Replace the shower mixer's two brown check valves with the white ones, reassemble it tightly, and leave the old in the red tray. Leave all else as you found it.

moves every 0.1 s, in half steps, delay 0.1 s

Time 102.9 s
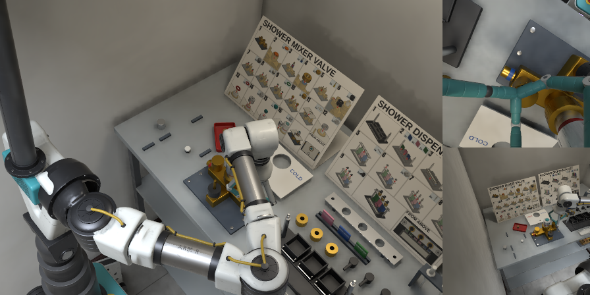C552 R536841469501600500437500578000t500496665i504503665m496502665e532770377

R464512524
R476512537
R495512539
R512512536
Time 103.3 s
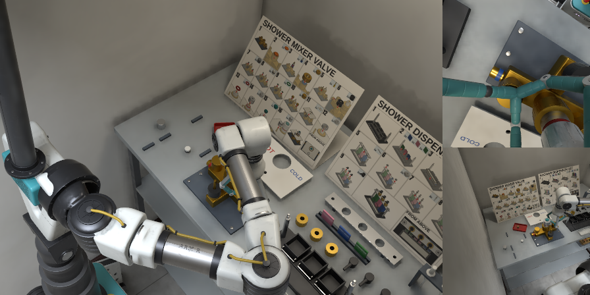C552 R531841471500600500437500578000t500496665i504502665m496501665e533770379

R526512524
R534512508
R535510490
R528510473
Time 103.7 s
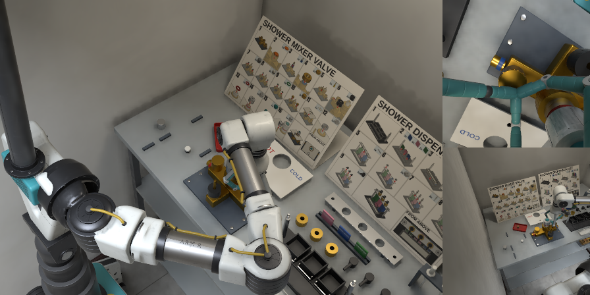C552 R535841475500600500437500578000t500496665i504503665m496502665e534770383

R514510461
R501510457
R494510465
hold
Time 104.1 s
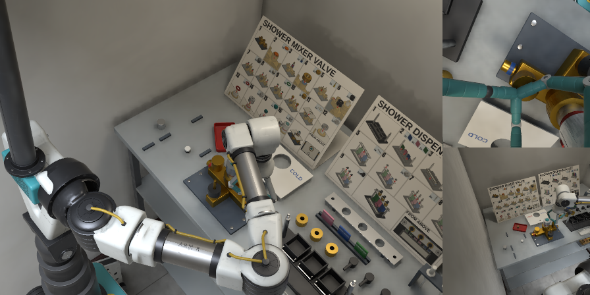C552 R537841470500600500437500578000t500496665i504503665m496502665e532771378

hold
R494512491
hold
hold
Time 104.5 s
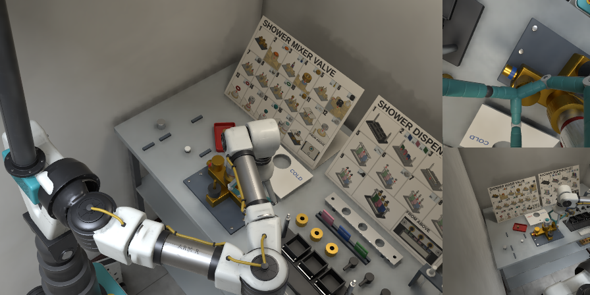C552 R537841469500600500437500578000t500496665i504503665m496502665e532771377

R495500493
R493490495i485491490
R485488507t500504496i493495494m509495494
R477488520500498500500t500487501i509505500m492505500
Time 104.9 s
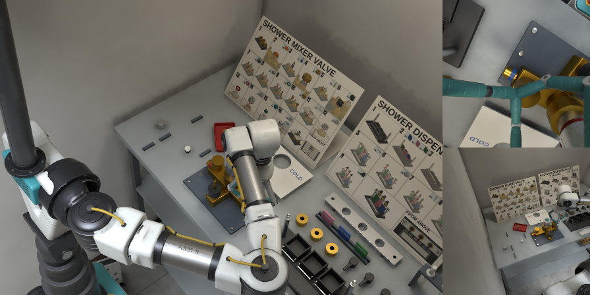C552 R537840468500600500437500578000t500496665i504503666m496502666e532771377

R477492522500488500500t500476502i520511502m480512502
R484498515500476500500t500479503i521512503m479513502
R491502508500466500500t500486502
R494506503500460500500
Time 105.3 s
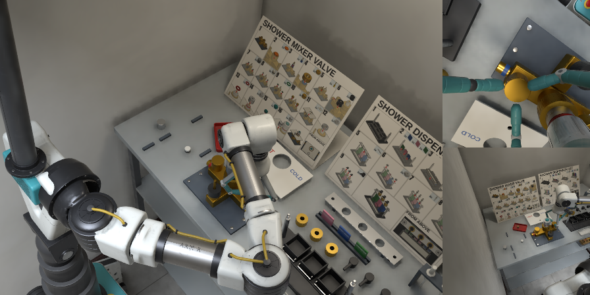C552 R534840471500600500430500571043t500472668i525514667m476514667e533771380

R496514501500458500500m498501500
R498520500500458500500
R498524500500458500500
R498524500502462500500e497504496
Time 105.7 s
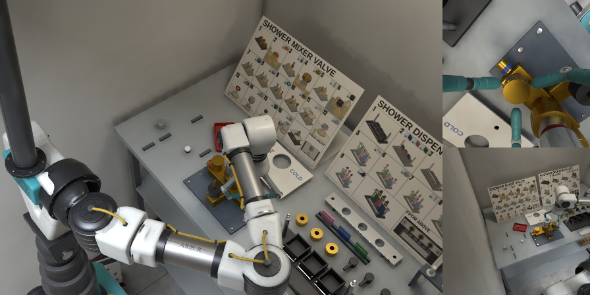C552 R534842471500600500416500554047t500470668i526515667m474515667e533772380

R498518500502472498500
R496512499
R496508499
R496504501500498500500
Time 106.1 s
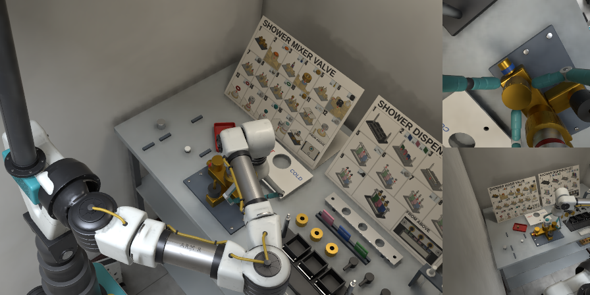C552 R534845471500600500410500543047t500470668i526515667m474515667e533772380

R498502500
hold
hold
Rt500505500i495497500m505497500
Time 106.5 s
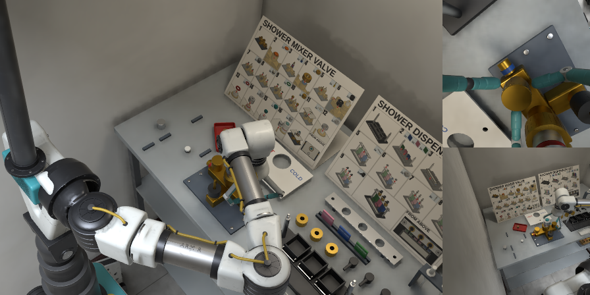C552 R534845471500600500410500543047t500470668i526515667m474515667e533772380

Rt500511500i490495500m510495500
Rt500503499i496498499m504498499
Rt500509495i489494495m511494495
Rt500516489i481489487m519489488
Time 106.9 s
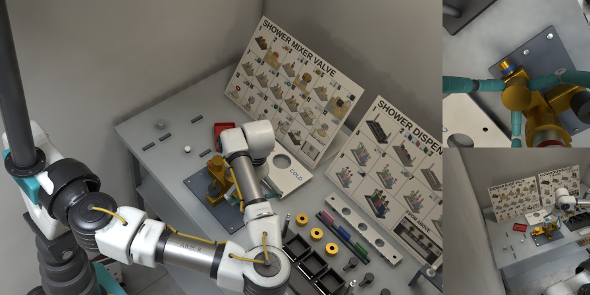C552 R534845471500600500410500543035t500476668i521512668m479512667e533772380

Ri481489489
R498498500500510500500t500512493i483490490m516490491
R498498500500530500500t500513493i482489490m517490490
R498498500500548500500t500512494i483490491m516490491
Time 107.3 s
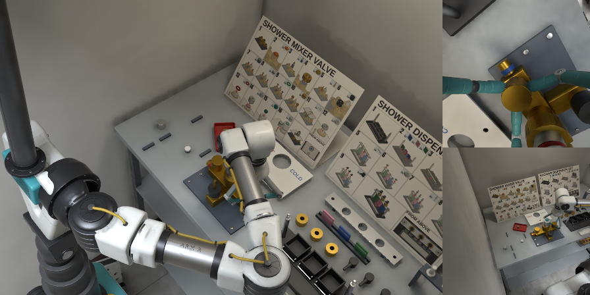C552 R534845471500600500412500547031t500479665i520511666m481512666e533772380

R498498500500562498500t500513494i481490490m517489491
R498498500500566498500t500515492i478489488m519487489
R496498501500568498500t500517491i476488486m521486487
R496498501500566500500t500518490i474488485m522485486
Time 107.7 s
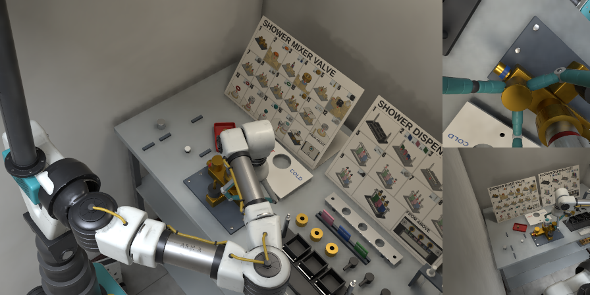C552 R534845472500600500432500574031t500479665i521510666m482513666e533773380

R496498501500560500500i474489485
R496498501500548500500i473490485m521484486
R496498501500536500500e499494496
R496498501500526498500
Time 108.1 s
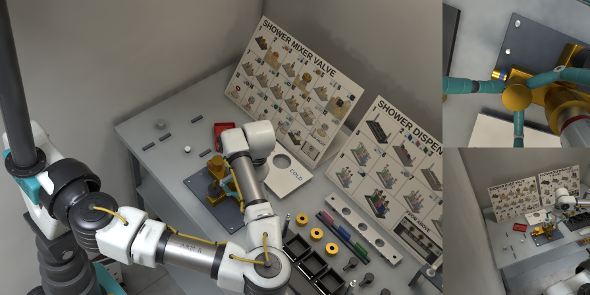C552 R534845472500600500453500588032t500479665i522508666m483514666e533773380

R496498501500520498500i471493484m519481485
R496500501500496500500
R496500501500492500500i470495484m518479485
hold
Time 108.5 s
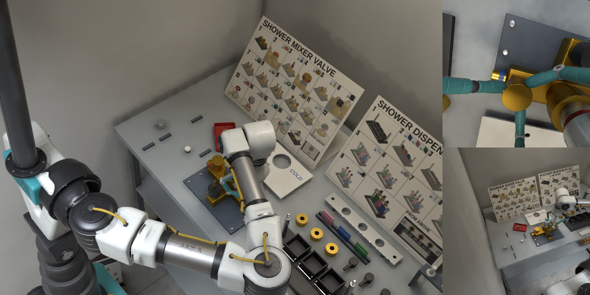C552 R534845472499600501457499590032t500479665i523507666m484515666e533772379

Ri469495484m518478485
hold
Rt500513493i478495489m515486490
Rt500504498i493499498m504495498
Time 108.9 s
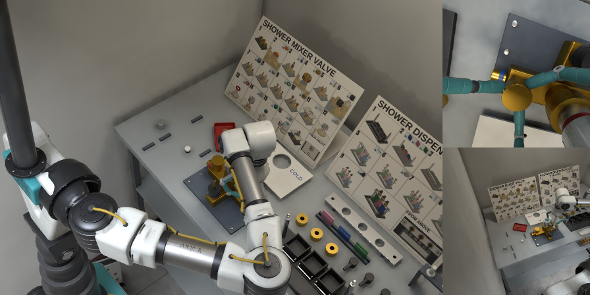C552 R534845472499600501455499589032t500479665i522508666m483515666e533772379

R496494501497504496500t500499500i500500501m500500501
R496476501t500499500i501501500m499501500
R496452501497504496500t500498500i502501500m498501500
R494416503500512498500t500498499i502501499m498501499
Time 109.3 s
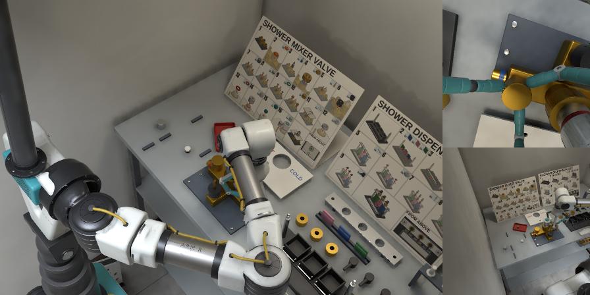C552 R534844471500600500456500590036t500476666i524508667m482516667e533772380

R493388505500522500500t500495501i504504500m494502500
R488368512500534500500i503505500m494500500
R481362519500542500500i501505501m494499501
R473372529500548500500t500499501
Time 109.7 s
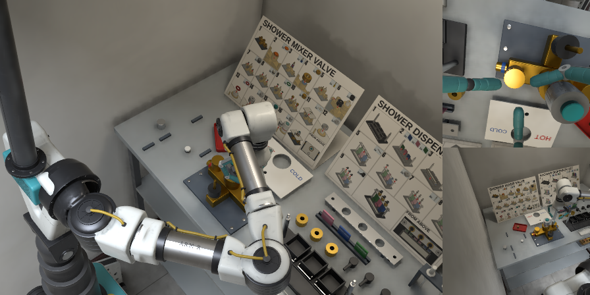C552 R533824473501600500471500596046t500471667i527513667m476516667e533765383

R466390536500550500500t500499501e504444546
R461418545498552500500
R458444550500552500500
R453474555500552500500
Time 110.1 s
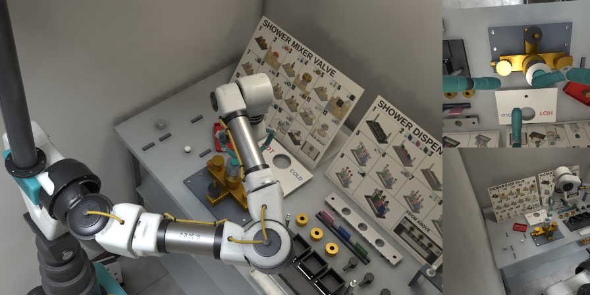C552 R528809479501600500498500600047t500470668i527514668m474516667e534757391

R451496557500552500500
R449520557500552500500
R449538557500552500500i499501500
R451558555500552500500
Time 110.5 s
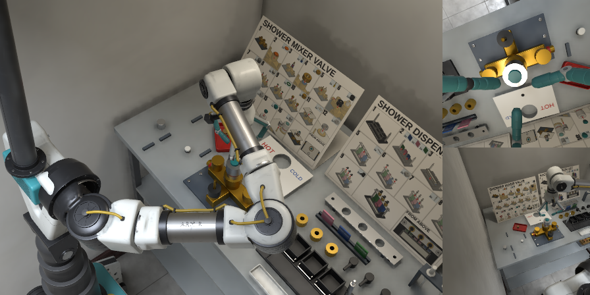C552 R522809487501600499523501597047t500470668i527514668m474516667e535754398

R454574552502552500500e506518546
R457588548502552500500e505524544
R463596543502552500500e506528535
R469604534502552500500
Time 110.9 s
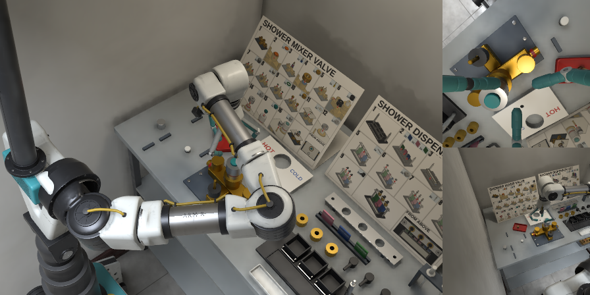C552 R515823496501600499552501585047t500470668i526515668m474516667e536757409

R478604524502550500500
R484596513502540500500
R491582506502528500500
R494564503
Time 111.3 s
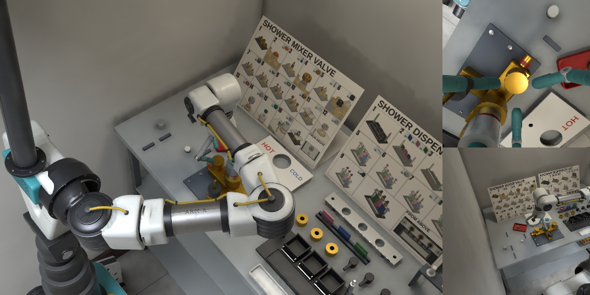C552 R512838500501600499571500571047t500470668i526515668m474516667e537763412

R496550501
hold
hold
hold
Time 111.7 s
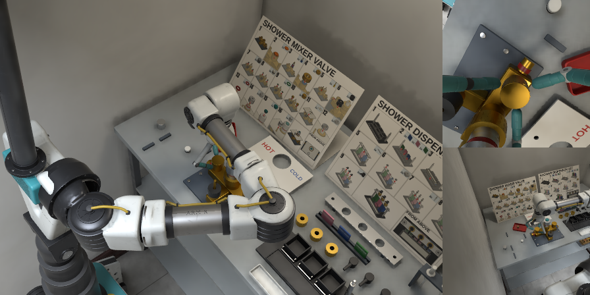C552 R512844500500600500573500569047t500470668i526515668m474516667e537767412

R498502500
hold
hold
hold
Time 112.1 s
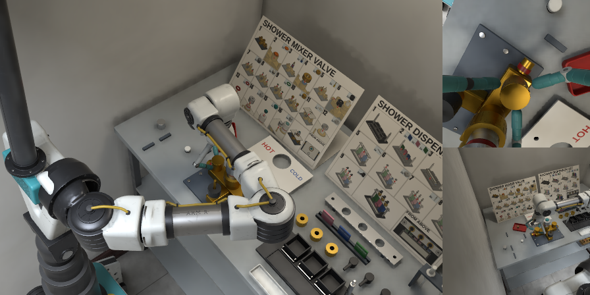C552 R512845500501600500573500569047t500470668i526515668m474516667e537767412

Rt500501500i500499500m500499500
Rt500506500i495496500m505496500
Rt500511500i490494500m510494500
Rt500504498i495498498m504498498
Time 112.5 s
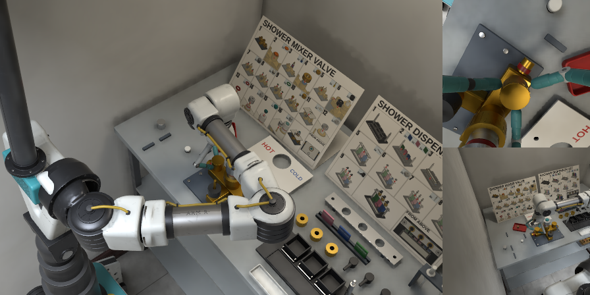C552 R512845500501600500573500569040t500474668i523513668m477513667e537767412

Rt500509494i490494494m510494494
R498500500t500516488i482489487m517490488
Rt500521487i478487485m521487487
R498498500500492500500m520488488
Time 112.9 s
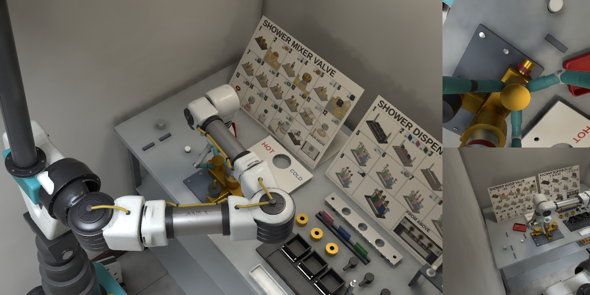C552 R512845500501600500573500569032t500477665i520511666m482511665e537767412

R498496502500476500500t500518489
R498496502498454500500t500518490
R498496502498434500500e500500500
R498496500498422500500
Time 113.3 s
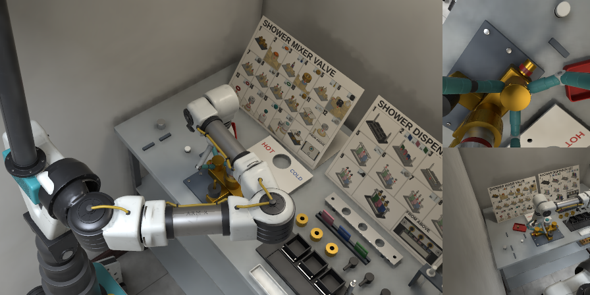C552 R512845500501600500562500578031t500477665i518513666m480509665e537767412

R498496500500414500500i482483487m522492488
R500496500500410502500e499498496
R500496500498408502500i483481487m523494488
R500496500498424500500
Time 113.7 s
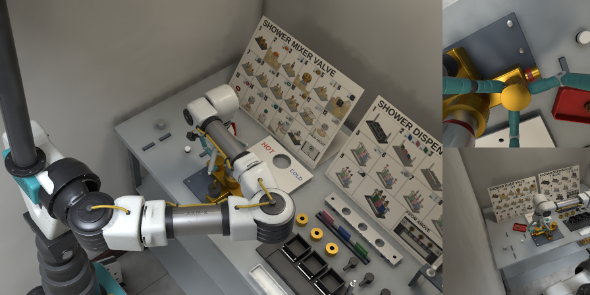C552 R512845500501600500516500599031t500477665i518513666m481509665e537767412

Rt500517491i481485487m521492489
R498492500500476500500t500508496i490492495m510496496
R498482500t500499500i498500500m499499500
R498472500500504500500i500501500m499500500
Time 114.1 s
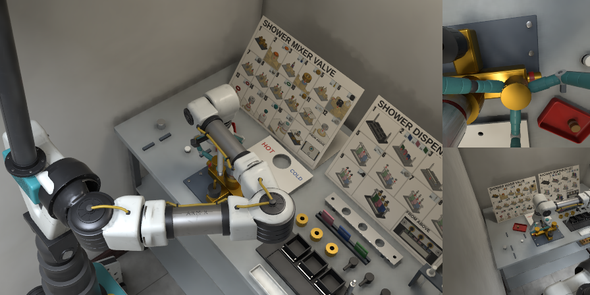C552 R512845500500600500495500600032t500477665i519513667m481510666e537767412

R498462500500518500500t500498499m498500499
R496466501500530500500t500499499i500501499m498501499
R496478499498536500500t500498502i501498500m500502502
R495490497498540500500t500504503i497495501m505499502
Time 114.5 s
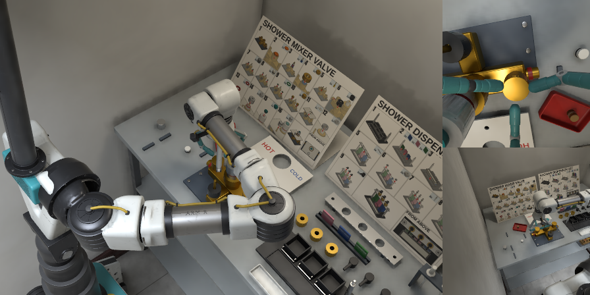C552 R512839500501600500507500600036t500474665i520514667m479510666e537765412

R495496493500540500500t500509502i491493501m509496502
R492498489500540500500t500511501i490494501m510495501
R491500485500540500500t500508500i494497500m505497500e499492484
R491500485500532500500t500505500i496497500m505498500e499494484
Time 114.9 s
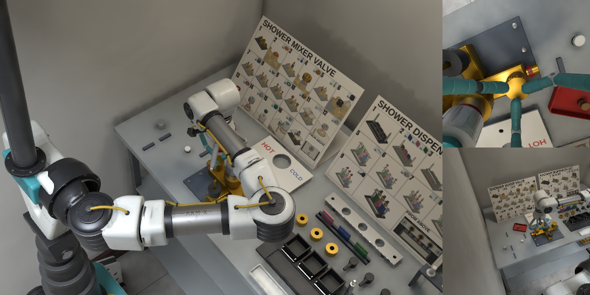C552 R512839498500600500529500596014t500485668i511507668m489506668e537764411

R491502485t500505500i496497500m505497500
R492502489500510500500t500505500i496497500
R495502493t500505500i495498500m504497500
R495504497t500505500i495498500m504497500
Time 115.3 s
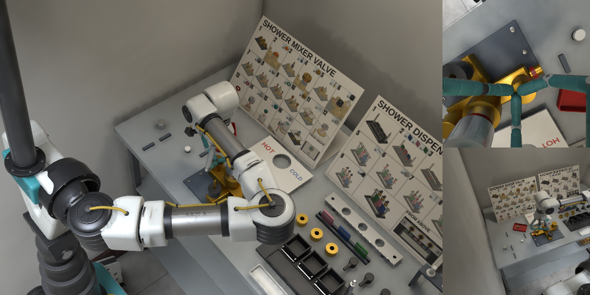C552 R511839497500600500537500593004t500491668i507504668m494504668e537764409

R496506499t500505500i496498500m504498500
R498508500t500502499i499499499m501500499
R498512500t500506496i492495495m508496495
R498510500t500513491i483490488m517491488
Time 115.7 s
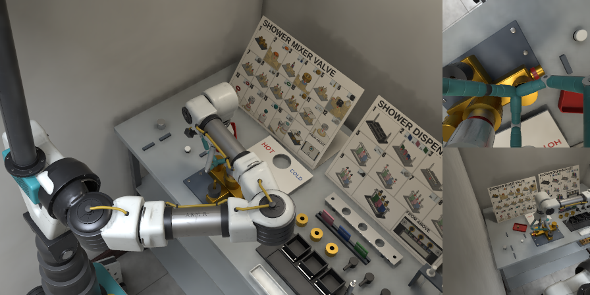C552 R511840496500600500537500593000t500494668i505503669m495503668e537764409

R496508501t500519486i476486481m524487481
Rt500520485i475486480m526486480
Rt500519486
Ri476486482m524487482
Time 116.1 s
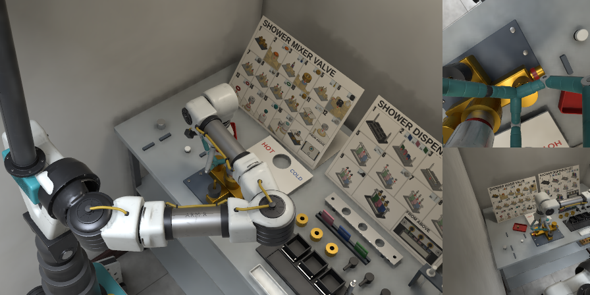C552 R511841496500600500537500593000t500496665i504502666m496502666e537765409

hold
hold
R506506499t500517488i478487484m523487484
R518508499t500516489i479488485m522488485
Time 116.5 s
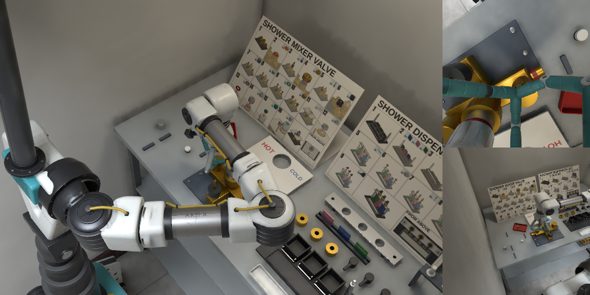C552 R511841496500600500537500593000t500496665i504502666m496502666e537765409

R527508505i479488486m521489486
R531510517t500515490i480489486
R523510529m520489487
R510510537i481489487
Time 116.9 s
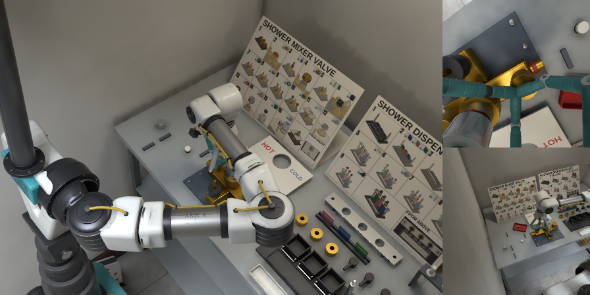C552 R515841498500600500537500593000t500496666i504502666m496501666e537765410

R492510538
R475510533
R463510521t500514491m519490488
R456510503
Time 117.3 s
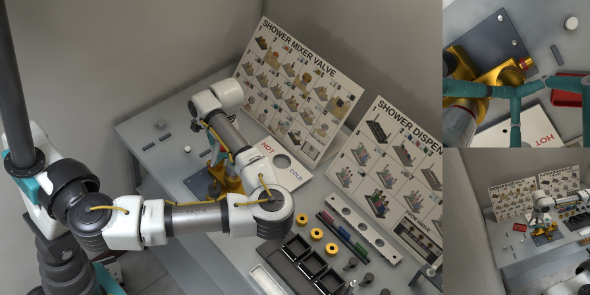C552 R513841503500600500537500593000t500496665i504502666m496502666e537765415

R459510485i481490488
R468510469
R485510460
R503512459
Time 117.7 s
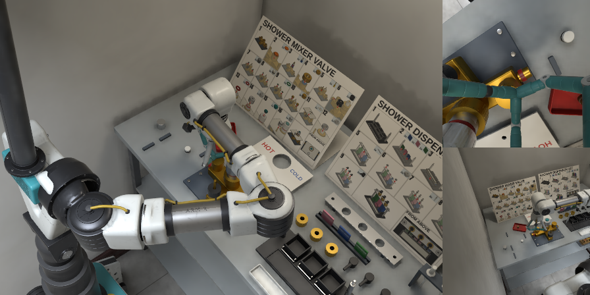C552 R509841501501600500537500593000t500496665i504502666m496502666e537765415

R521512466
R535512478
R539512493
R539512512
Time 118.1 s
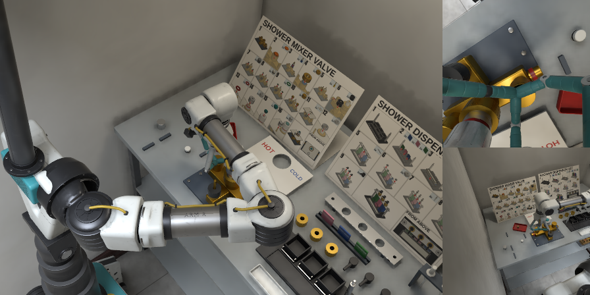C552 R511841497500600500537500593000t500496665i504502666m496502666e537766409

R527512526
R512512536
R492512538
R475512535
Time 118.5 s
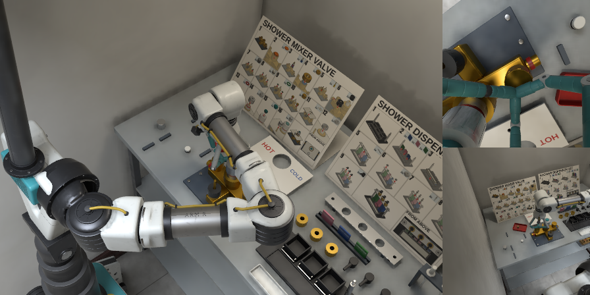C552 R515841500500600500537500593000t500495665i504501666m496501666e537766410

R463512521
R456510503
R459510487
R467510471
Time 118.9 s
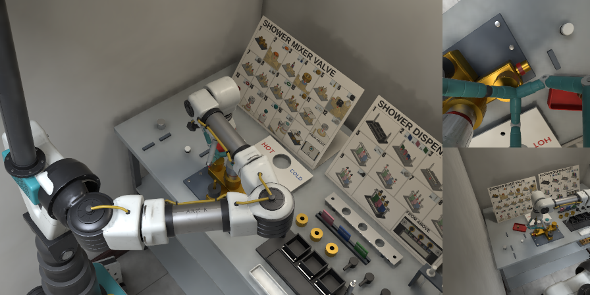C552 R511841503500600500537500593000t500496665i504502666m496502666e537766415

R483512460
R501512457
R518512464
R532512476
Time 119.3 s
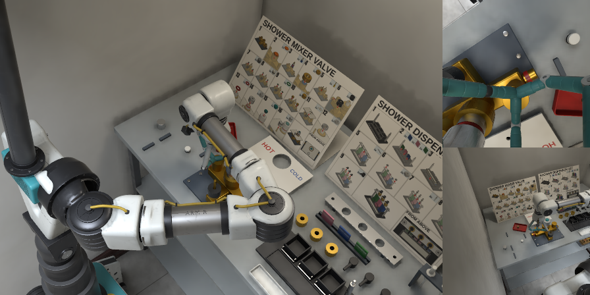C552 R509841498501600500537499593000t500496665i504502666m496502666e537767410

R540512495
R539512512
R527512528
R510512537
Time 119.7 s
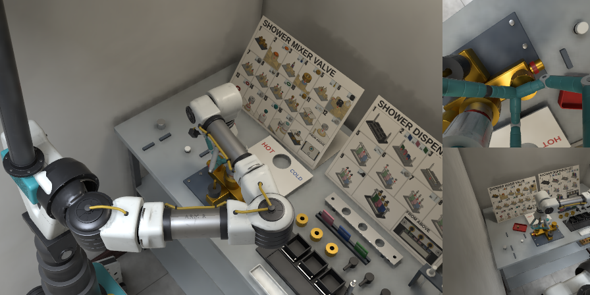C552 R515841498500600500537500593000t500495665i504501666m496501666e537767409

R492512538
R475512533
R463512521
R456512503
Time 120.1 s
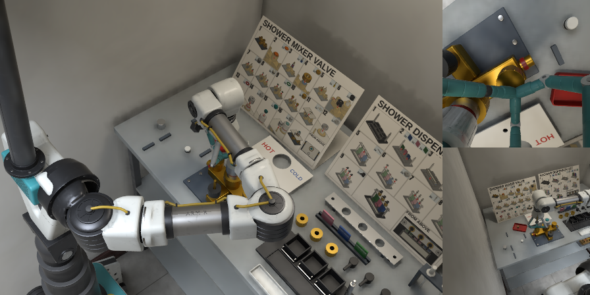C552 R514841503500600500537500593000t500495665i504502666m496501666e537767414

R459512485
R466512469
R483512460
R503512457
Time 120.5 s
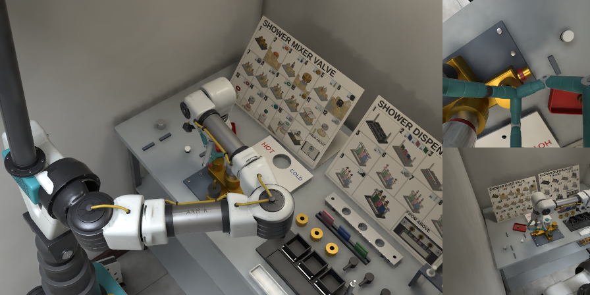C552 R509840501501600500537499593000t500496665i504502666m496502666e537767414

R520512464
R534512476
R537512494
R537512512
